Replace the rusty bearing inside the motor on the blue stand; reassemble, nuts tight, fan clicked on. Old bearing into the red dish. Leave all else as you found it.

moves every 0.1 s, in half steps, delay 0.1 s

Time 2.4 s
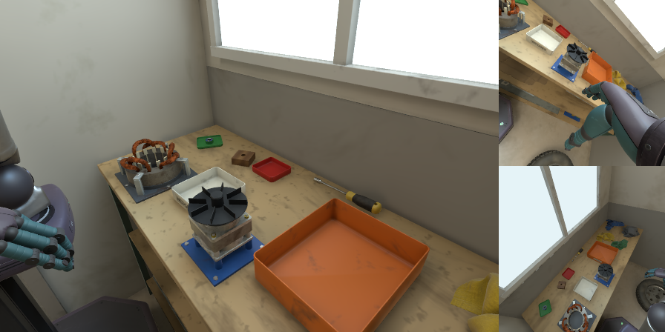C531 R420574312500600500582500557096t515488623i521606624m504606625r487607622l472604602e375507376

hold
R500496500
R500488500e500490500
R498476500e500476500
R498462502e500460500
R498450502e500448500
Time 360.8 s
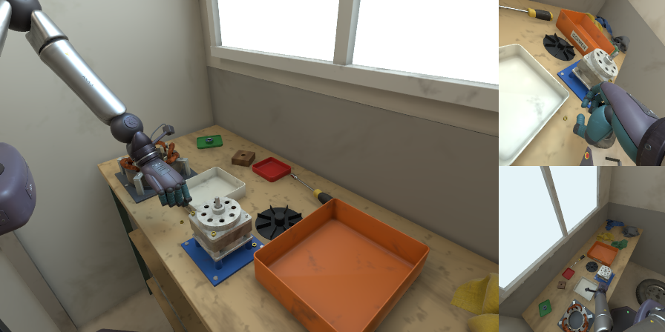C531 R446615400500600500584500445006t518532606i518562608m506543572r490540563l478539557e369495430

R537460449500372500500r500500502l501500501e636432428
R536476450502366501500l501500501e658458427
R533482451502364501500e666480426
R530484452504364502500l500500501e664498421
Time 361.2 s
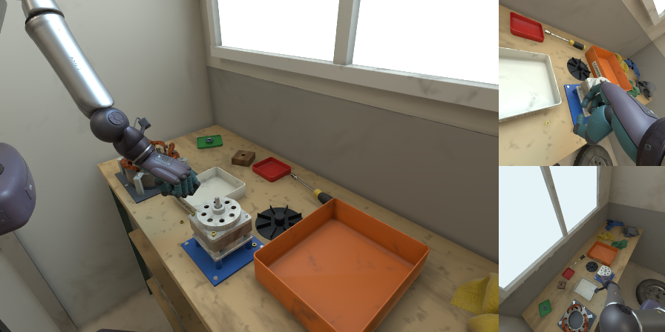C531 R452606393500600499600500504006t518532606i518562608m506543574r490540566l479539559e386482418

R531484451504362502500e655512421
R532484449504362502500e641526426
R532484444501364503500e625536434
R532486444501370503500e609544444
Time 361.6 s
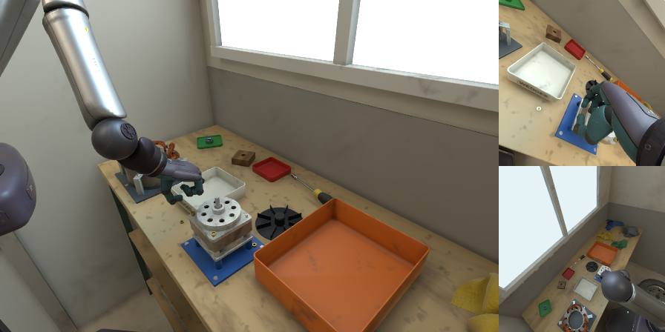C531 R458603387501600500573500568006t518532606i518562608m506543574r490540566l479539560e409482407

R527496451501392503500
R519506463501420503500
R511510476499452502500
hold
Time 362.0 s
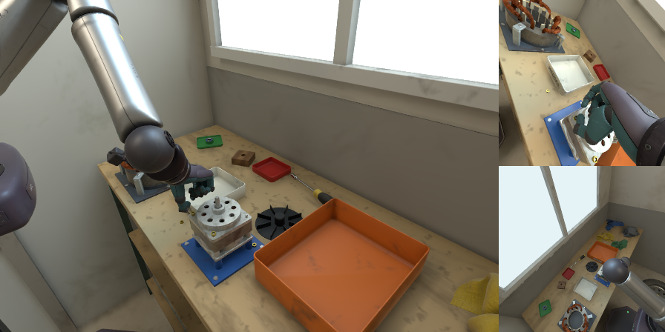C531 R462602380500600500521500598006t518532606i518562608m506543574r490540566l479539560e423488400

R502504495500490500500
hold
R501500498
hold
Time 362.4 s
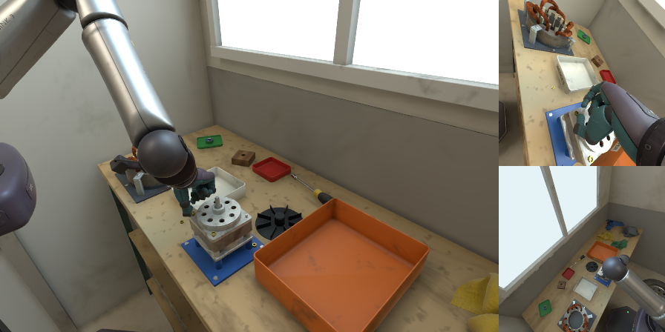C531 R463603378500600500511500599006t518532606i518562608m506543574r490540566l479539560e426490399

hold
R498506499500506500500
R498514499500514500500
R496522498500520500500
R497526497500522500500
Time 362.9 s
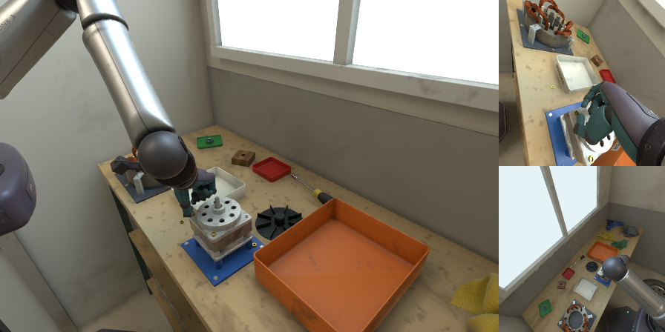C531 R463604378500600500513500599006t518532606i518562608m506543574r490540566l479539560e426491399

R497526497500518500500
R499524497
R498516499
hold
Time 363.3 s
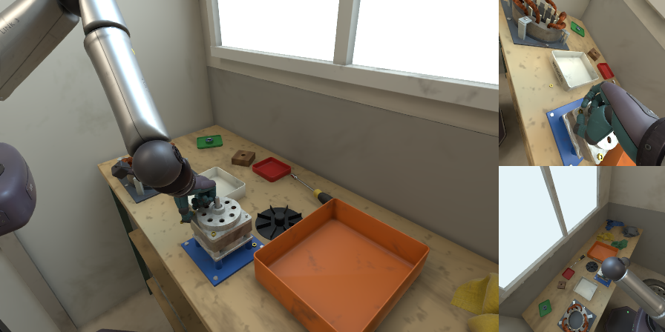C531 R463608378499600500522500597006t518532606i518562608m506543574r490540566l479539560e427492399

hold
hold
hold
Rt500505501i500495500
hold
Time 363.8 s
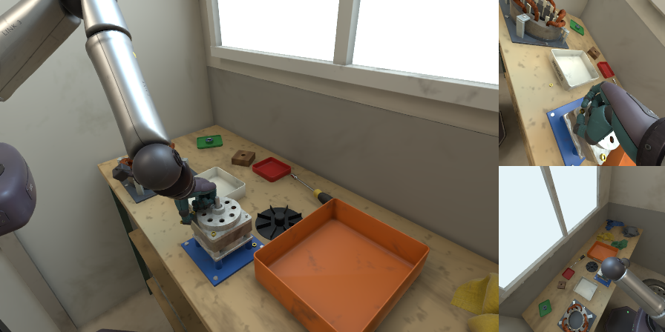C531 R463609378500600500523500597006t518532606i518562608m506543574r490540566l479539560e428493399

Rt500504500i500495500
Rt500497500i501495500
Rt500498499i500499499
Rt500501498i500497498m500500499r500500499l500500499
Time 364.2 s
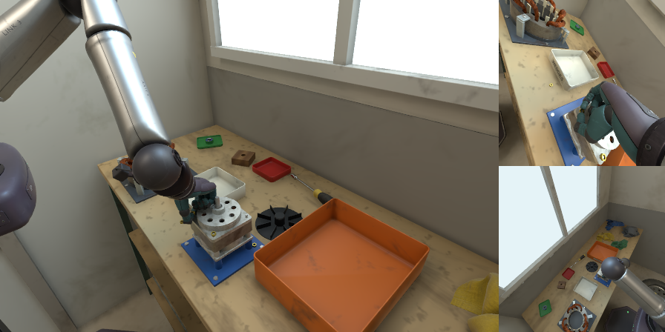C531 R463609378500600500523500597001t518534607i519557609m506543574r490540566l479539560e428493399

Rt500503498m500500497r500500497l501500497
Rt501504498i501496498
Rm500500497r500500497
Rt500503499m500500497r500500497l501500498
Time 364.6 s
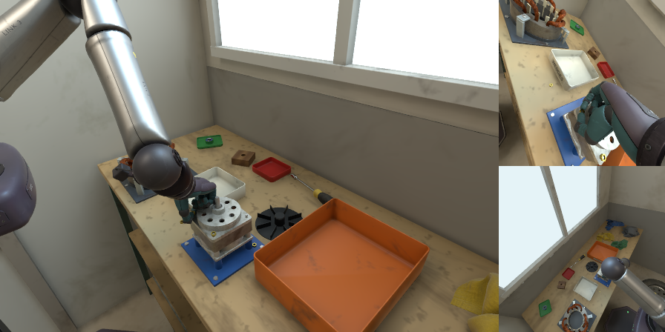C531 R463609378500600500523500597000t518535605i519556607m506543571r490540563l479539557e428493399

Rm500500497l500500498
Rm500500497r500500497l500500498
Rm500500497r500500497l500500498
R499498497
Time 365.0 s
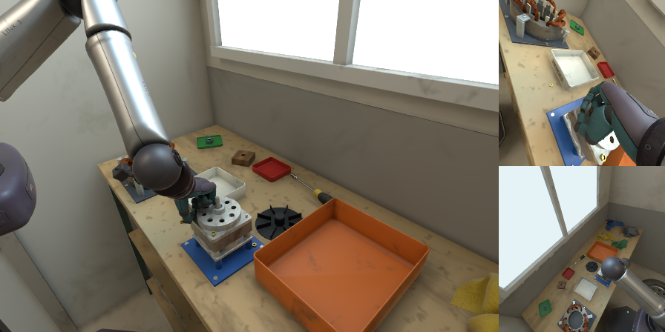C531 R463609378500600500523500597000t517535606i519556607m506543568r490540560l479539555e428493399

R499494497
R499492497m500501498r500501499l500501499
R499488497
R498484499
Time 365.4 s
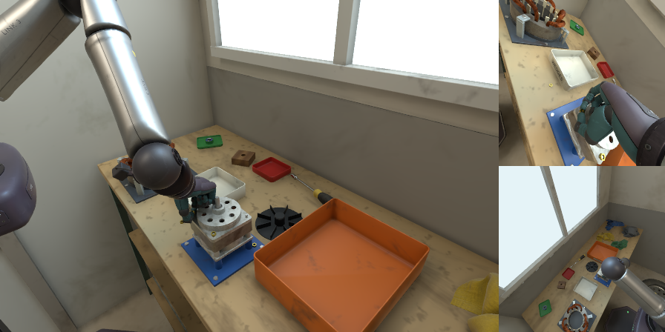C531 R463609378500600500523500597000t517535606i519556607m506544566r490540559l479540553e427493399

R498478499r500501499l500501499
R498476499
R498476499
R498478499
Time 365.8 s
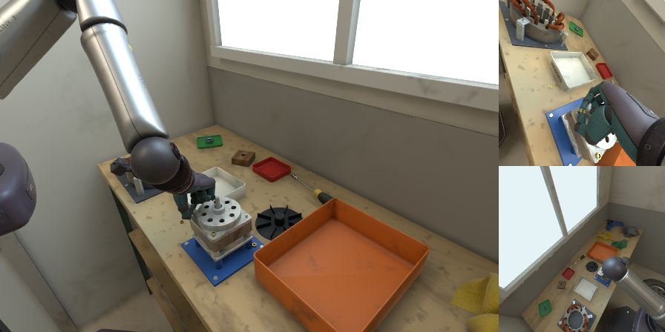C531 R463606378500600500523500597000t517535606i519556607m506544564r490541557l478541552e426491399

R500484500
hold
hold
hold
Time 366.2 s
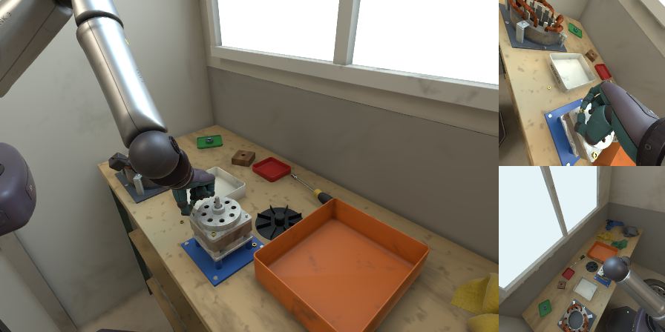C531 R463603378500600500523500597000t517535606i519556607m506544564r490542557l478541552e425489399

R499498497
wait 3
R492484503500514500500
R487472509500532500500
R475472522500568500500e429452525
R463480534501600498500e401446539
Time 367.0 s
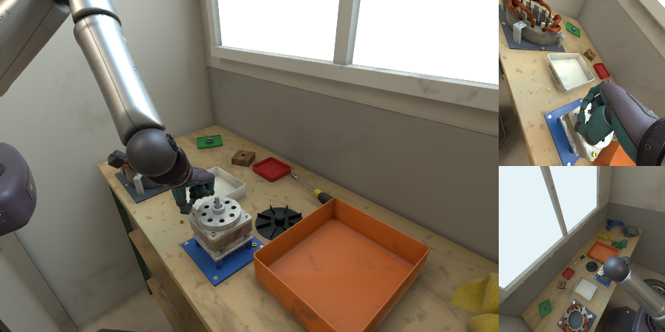C531 R462602378499600500528500596000t517535606i519556607m506544564r490542557l478541552e423487399

R453492540500624500500e376446551
R447496544500638500500e351448557
R444498541500644500500e331458562
R442498540500646500500e315472563
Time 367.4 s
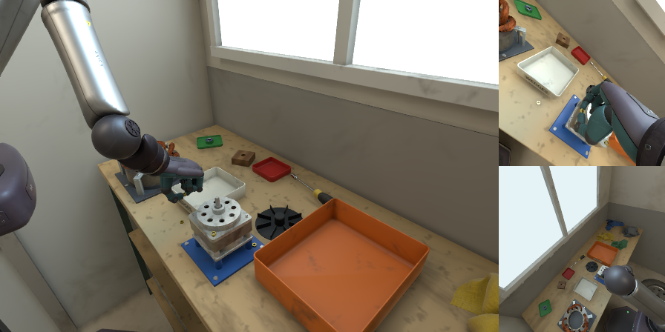C531 R457600384500600500574500567000t517535606i519556607m506544564r490542557l478541552e407479405

R441500539500646500500e307492562
R440504541500646500500
R442520542500638500500
R444542541500628500500
